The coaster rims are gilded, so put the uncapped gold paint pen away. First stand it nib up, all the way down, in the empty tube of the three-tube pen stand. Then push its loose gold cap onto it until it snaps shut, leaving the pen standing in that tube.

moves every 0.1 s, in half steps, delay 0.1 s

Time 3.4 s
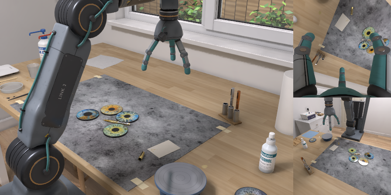C525 R516590506500600500430500571142t500418647i571541647m429541647e458539454

R500498500
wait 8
R499500499t500501500i499500500m501500500
R493508504500506500500t500512500i490494500m510494500
R486520511499514501500
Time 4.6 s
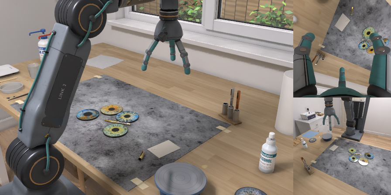C525 R516590506500600500430500571142t500419647i570540647m430540647e458539454

R477534519499522504500t500511499i491495499m509495499
R468546528497530506500t500507499i491495499m509495499
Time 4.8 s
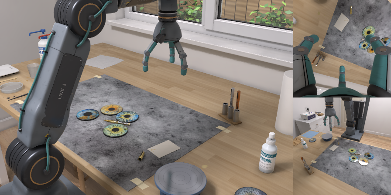C525 R515592507500600499433500574125t500429647i561535647m439535647e458539455

R463556533497538506500t500506500i490495500m510495500
R460562536496544507500t500505500i490494500m510494500
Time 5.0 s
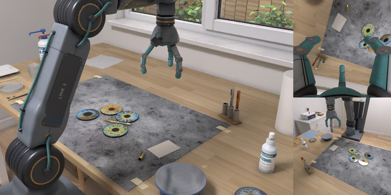C525 R512596510498600499440500580115t500434646i557533646m443533646e457539455

R457562536497548508500t500505500i489494500m511494500
R457562536497548508500t500507500i490494500m510494500
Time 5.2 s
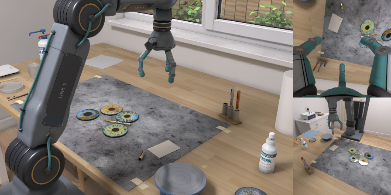C525 R509601513496600498450500587104t500437647i550529647m450529647e457539457

R458562535497548508500t500508500i490494500m510494500
R460560536497548508500t500509500i490494496m510494496
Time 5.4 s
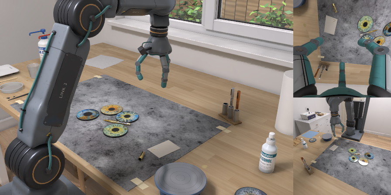C525 R504608516493600498466500594088t500442647i543525647m457525647e456540460

R461560535497550508500t500509500i490494493m510494493
R461558535496550507500t500509500i489494488m511494488
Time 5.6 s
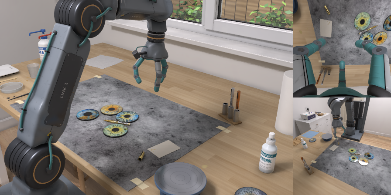C525 R501613519490599498479500598074t500448647i536521643m464521643e456541461

R461558532496548507500t500510498i489494489m511494489
R460558533497548508500t500512493i490494493m510494493
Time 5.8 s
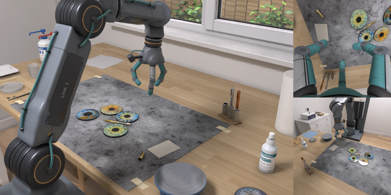C525 R499616522488599498490501599063t500452646i531518637m469518637e456541462

R461556532497548508500t500512490i491494497m509494497
R463556533497548508500t500512488i495497499m505497499
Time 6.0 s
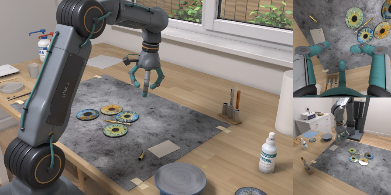C525 R495621524486599498503502600049t500460642i525515633m475515633e456542464

R463558533496548507500t500510493i495497500m505497500
R461558532496550507500t500508496
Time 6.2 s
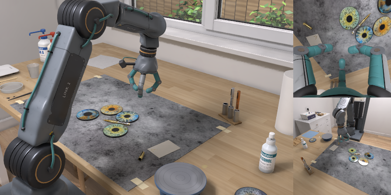C525 R492626527483599499517503599038t500468635i521512633m479512633e457543466

R460558533498550507500t500506499
R460560533498550507500t500505500
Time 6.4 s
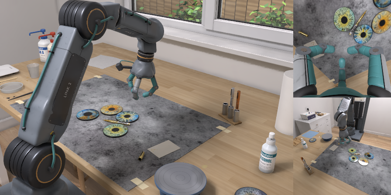C525 R489631530482598500530505595032t500473633i519511633m481511633e457545469

R460562533497548508500t500505500
R461566532497548508500t500503499i498499499m502499499
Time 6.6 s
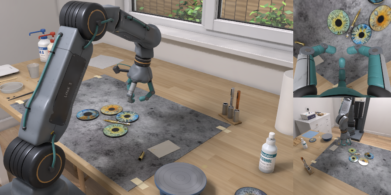C525 R486636533480598503543507590029t500476633i519511633m481511633e457546470

R464570532497548508500t500504498i495497497m505497497
R467576526497548508500t500501499i498499499m502499499
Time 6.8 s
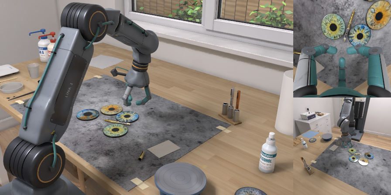C525 R482642536478597504555509583026t500478632i518510632m482510632e457547473

R476574521497544506500t500501501i501501501m499501501
R484572512497536506500t500500501
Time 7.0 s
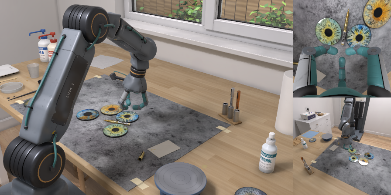C525 R480648538477597506565511575022t500479632i516509631m484509631e457549475

R491558506500524503500i502501501
R496544501
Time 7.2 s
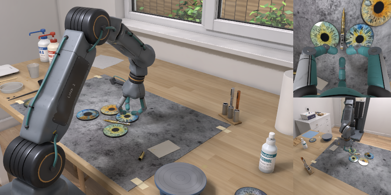C525 R478654539476597507572513568025t500479633i517510633m482510633e458551478

R499524499
hold
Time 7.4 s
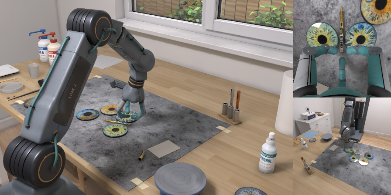C525 R478657540476597508574513566025t500479633i518510633m482511633e459552479

hold
R500500500500500500500
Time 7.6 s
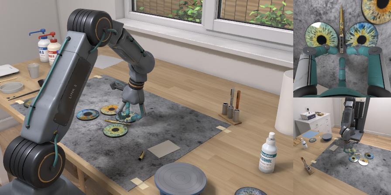C525 R478658540476597509574513566025t500479633i518510633m482511633e459552479

R500498500
hold
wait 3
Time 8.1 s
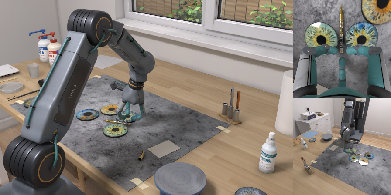C525 R478658540476597509574513566025t500479633i518510633m482511633e459552480

hold
R500496497
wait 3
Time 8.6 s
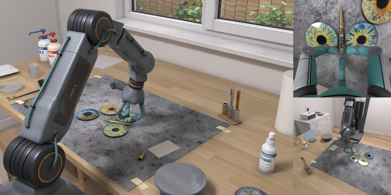C525 R478658540476597509574513566025t500479633i518510633m482511633e459552479

R500510497
R501522496
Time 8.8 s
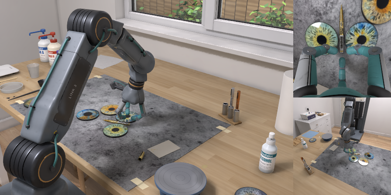C525 R478658540476597509574513566025t500479633i518510633m482511633e459552479

R500530497
R499528499
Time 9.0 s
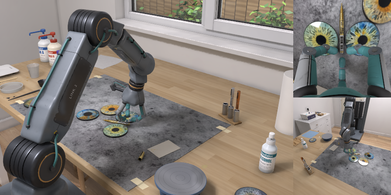C525 R478660539476597508574513566025t500479633i518510633m482511633e459553480

R494520500
R489512503
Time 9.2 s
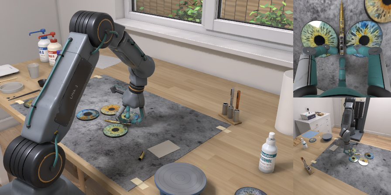C525 R478663540476597509574513566025t500479633i518510633m482511633e460554481

R479506507
R470502509
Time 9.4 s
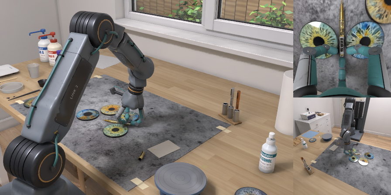C525 R476664540476597508574513565025t500479633i518510633m482511633e459554482

R463500511
R462498512
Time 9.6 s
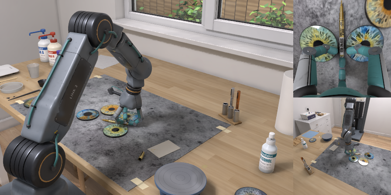C525 R474664541476597508574513566025t500479633i518510633m482511633e459554482

R470498509
R479496507
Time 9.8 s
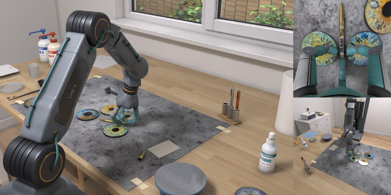C525 R471664542476597508574513566025t500479633i518510633m482511633e457554483

R490492501
R496484499
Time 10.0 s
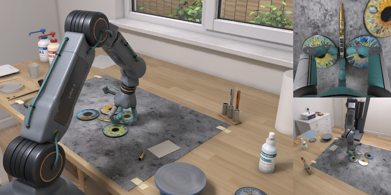C525 R470664542476597508574513566025t500479633i518510633m482511633e456554483

R497476500500498500500
R493470501500496497500
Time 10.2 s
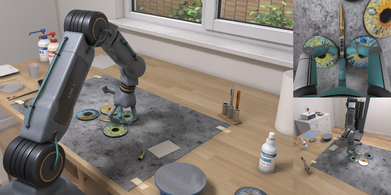C525 R469662542476597508574513566025t500479633i518510633m482511633e455553482

R486472505500488494500
R477476508499480490500
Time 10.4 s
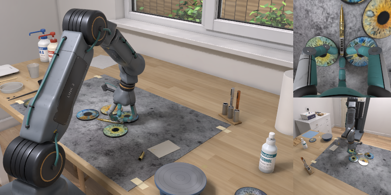C525 R469660543477597508574512567025t500479633i518510633m482511633e455552482

R470484512499472487500
R464488515499468484500
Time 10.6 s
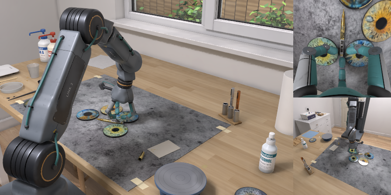C525 R467659543479598506570510571025t500479633i518510633m482511633e453552482

R460494516499464482500
R459498518499462482500
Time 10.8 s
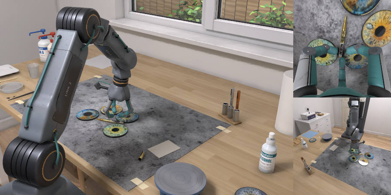C525 R464658545483598504563508577025t500479633i518510633m482511633e450551482

R459502518499462482500
R459504518499464482500
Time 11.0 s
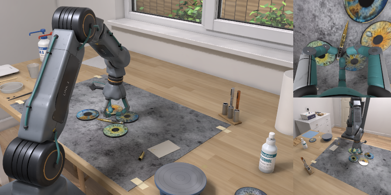C525 R461658546488599502555505583025t500479633i518510633m482511633e447551484

R462506515499466482500
R466506514499472484500
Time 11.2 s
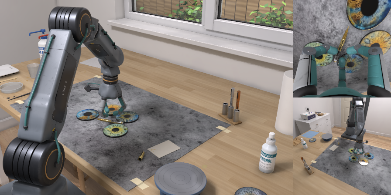C525 R458659548493600501546502589025t500479633i518510633m482511633e444551485

R473504509500478489500
R479502507500484492500
